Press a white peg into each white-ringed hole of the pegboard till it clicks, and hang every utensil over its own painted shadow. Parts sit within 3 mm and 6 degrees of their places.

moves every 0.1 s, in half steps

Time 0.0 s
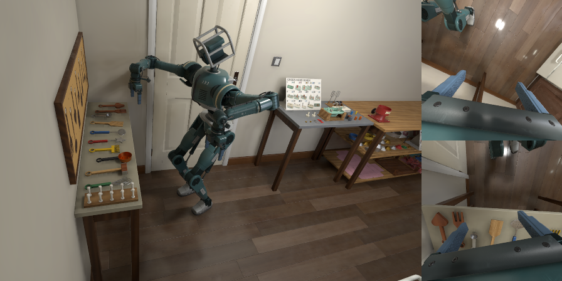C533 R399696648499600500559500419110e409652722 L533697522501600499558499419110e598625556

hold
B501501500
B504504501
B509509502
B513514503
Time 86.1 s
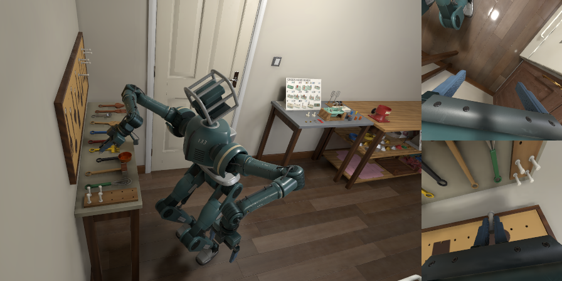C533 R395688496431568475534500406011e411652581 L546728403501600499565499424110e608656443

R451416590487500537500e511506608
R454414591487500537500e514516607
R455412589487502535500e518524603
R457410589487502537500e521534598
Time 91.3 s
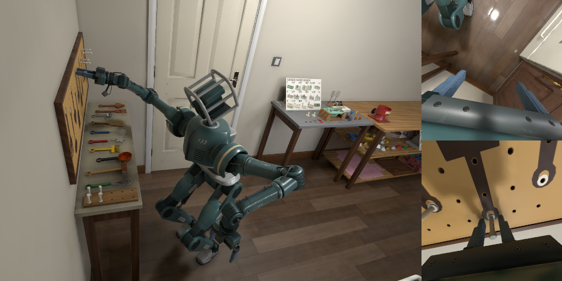C533 R351623558408477468532500405028e425678633 L546728403501600499565499424110e608656443

hold
hold
hold
R511510504
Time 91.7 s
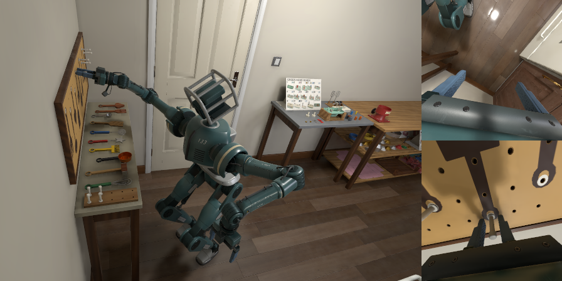C533 R351623558408477468532500405028e425678633 L546728403501600499565499424110e608656443

R524524507
R539540512502500498500
R549552510501500496500
R551562491504500489500
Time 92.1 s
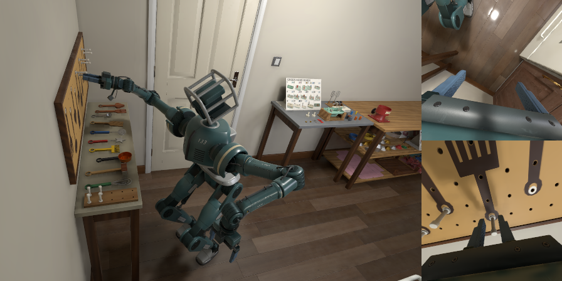C533 R358630560408478468532500405028e429684637 L546728403501600499565499424110e608656443

R544568466508502480500
R537574433512502469500
R532580409512502461500e459438449
R528582398513502456500e454420436
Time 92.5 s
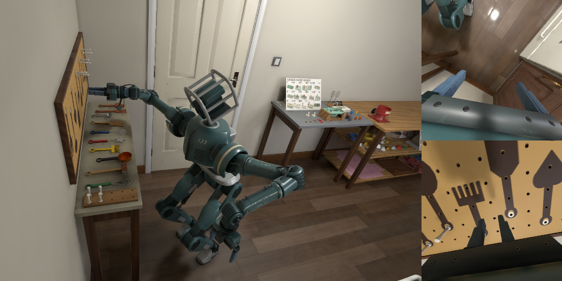C533 R366646548405500468532500405028e425678633 L546728403501600499565499424110e608656443

R527578396514504458500
R529582396515502456500
R531586395515502456500
R536586400513502456500
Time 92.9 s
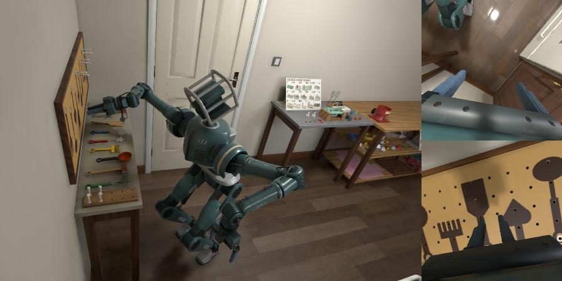C533 R372663526409532472530500405028e416662614 L546728403501600499565499424110e608656443

R541586402513500456500e474454397
R543584403513498456500e482462393
R545584405513500456500e486474393
R549584404513500456500e489488390
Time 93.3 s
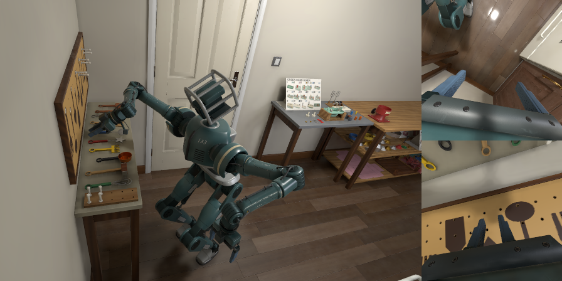C533 R381681505424561477529500404028e411654592 L546728403501600499565499424110e608656443

R551580401513498456500e493498389
R552574399513496456500e498506386
R554572399511496457500e503518387
R555572401513498456500e511526385
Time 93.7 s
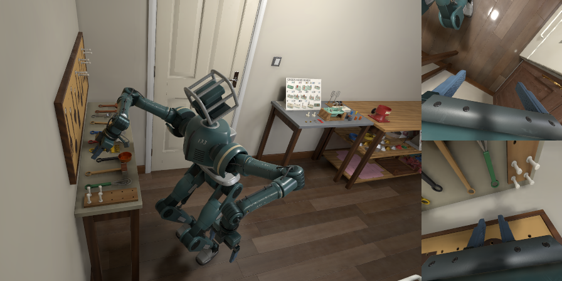C533 R392697484447583483531500405028e411655568 L546728403501600499565499424110e608656443

R550574406514498458500e517534388
R543574422511496465500
R531572442508496472500
R518558468504498481500
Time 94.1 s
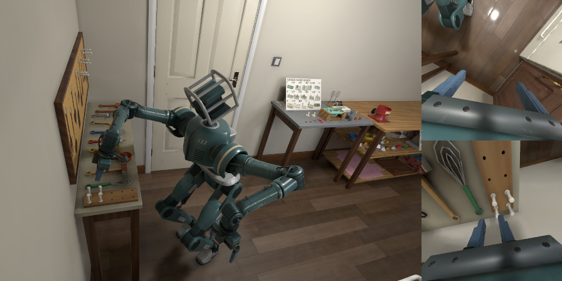C533 R401713467471595491532500405028e414663548 L546728403501600499565499424110e608656443

R507544486502500491500
R501524496
R500508498500500500500
hold
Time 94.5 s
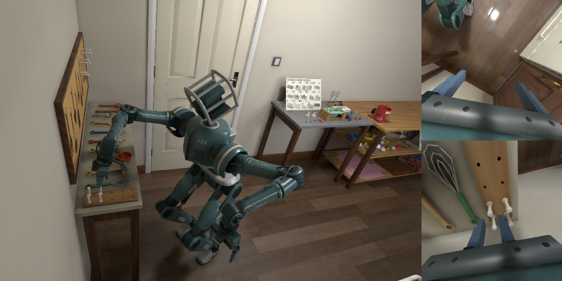C533 R402719465475597492532500405028e415667545 L546728403501600499565499424110e608656443

hold
R498512502
R496526503
R496540503
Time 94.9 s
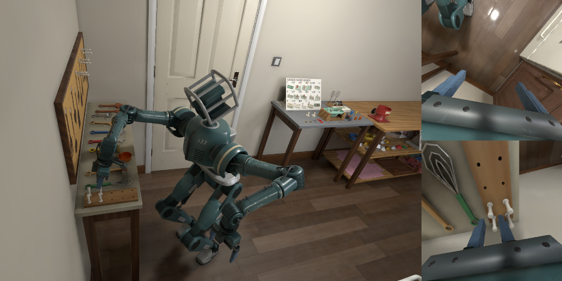C533 R402721466475597492533500405028e414668545 L546728403501600499565499424110e608656443

R500546500
R500544500e496514503
R500534500
R500518500
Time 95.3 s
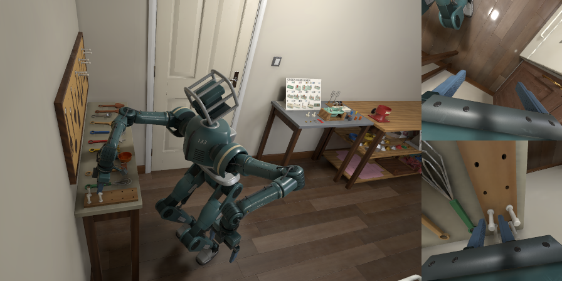C533 R401730466475597492532500405028e413671545 L546728403501600499565499424110e608656443

hold
hold
hold
R500500500500500500472
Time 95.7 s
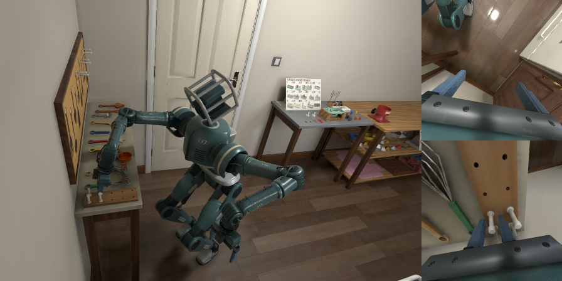C533 R402731466475597492533500405028e413672545 L546728403501600499565499424110e608656443

hold
hold
hold
hold
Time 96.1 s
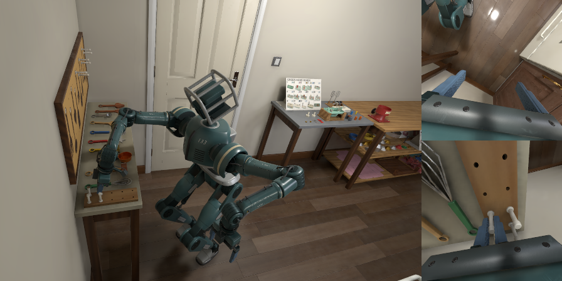C533 R402731466475597492533500405011e413672545 L546728403501600499565499424110e608656443

hold
hold
hold
R500488500
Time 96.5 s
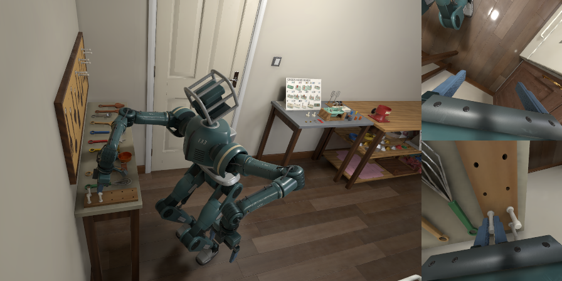C533 R402731466475597492532500405011e413672545 L546728403501600499565499424110e608656443

R500478500
R498466502498500500500
R497460505499500504500
R489444517497500513500
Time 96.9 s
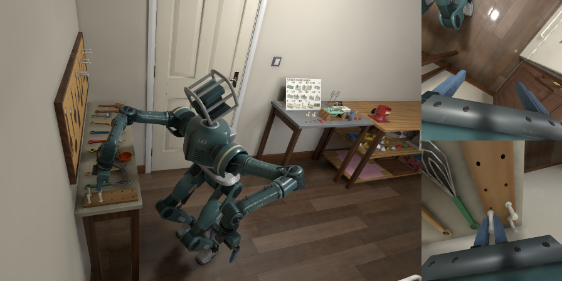C533 R401725466475596491532499405011e413669546 L546728403501600499565499424110e608656443

R482432532493502524500
R469420556489502533500e489444572
R460418574486502542500
R457418585485504546500
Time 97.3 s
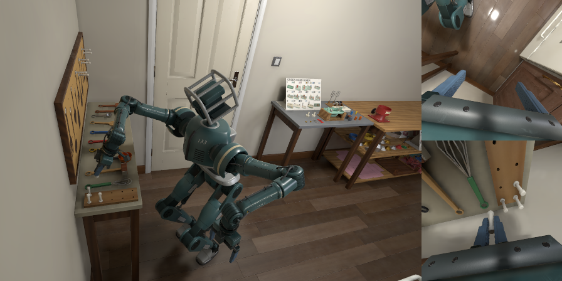C533 R396708477453587484532500405011e411659560 L546728403501600499565499424110e608656443

R456420591485504546500
R455418589485502546500
R457414589486502548500
R460410584488502548500e510486596
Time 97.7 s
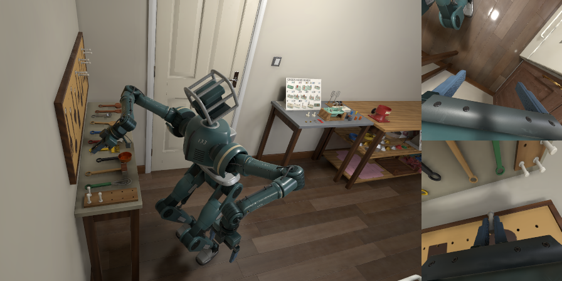C533 R387691496427564476530499405011e410654582 L546728403501600499565499424110e608656443

R466404581487502546500e513490593
R471398578485500546500e517500588
R480396578486500548500e517510588
R486398579486500548500e520520588
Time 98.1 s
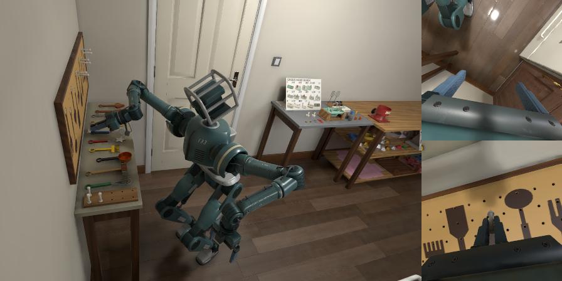C533 R381670512410533471530500405011e414654601 L546728403501600499565499424110e608656443

R492398579485500546500e522528587
R497400582485498546500
R497400582485498546500
R491410575485498544500
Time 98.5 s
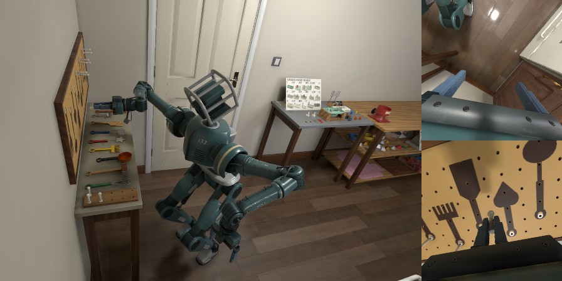C533 R380652528405503469531500405011e419663620 L546728403501600499565499424110e608656443

R483422563487498537500
R470442543490498529500
R462462522494500520500
R460482504496500511500
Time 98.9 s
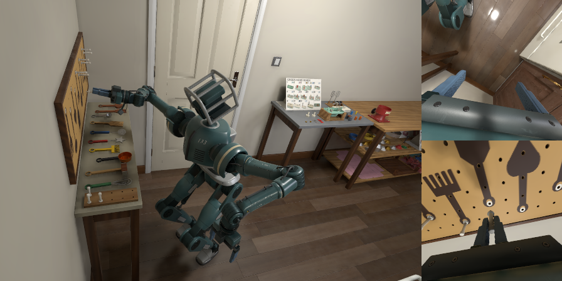C533 R374636540408476469532500405011e422672628 L546728403501600499565499424110e608656443

R466494493
R480500494
R493500497
hold
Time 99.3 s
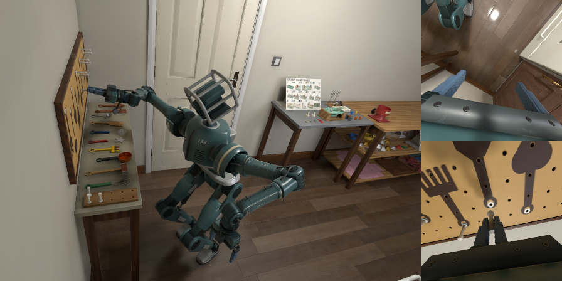C533 R370635539409474469532500405011e421672627 L546728403501600499565499424110e608656443

hold
R488502492502500498500
R477502487504500497500
R474502485
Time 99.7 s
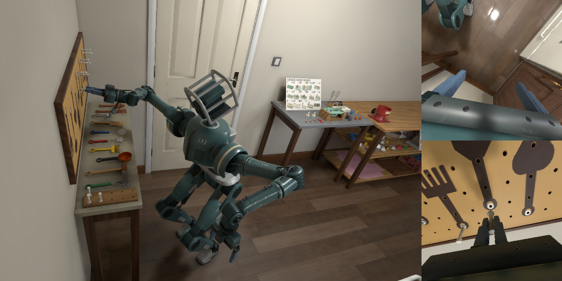C533 R367635537408475468532501405011e421671626 L546728403501600499565499424110e608656443

R480502492
R487500495e500492498
R489500496e500494498
R489498498e500496498
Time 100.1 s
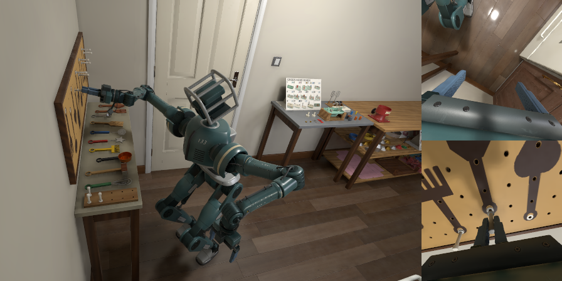C533 R364635536408476468533501405011e420670625 L546728403501600499565499424110e608656443

R489500498e500496498
hold
hold
R496500499
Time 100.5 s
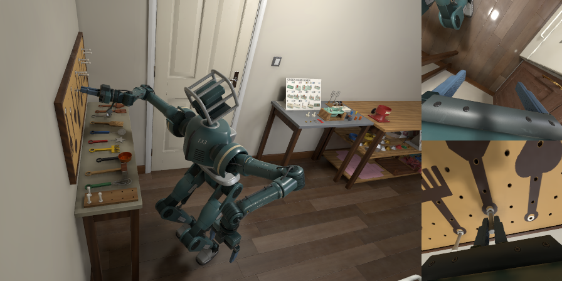C533 R363635536408476468533501405011e420669625 L546728403501600499565499424110e608656443

hold
R494500499
R485502497
R476504493
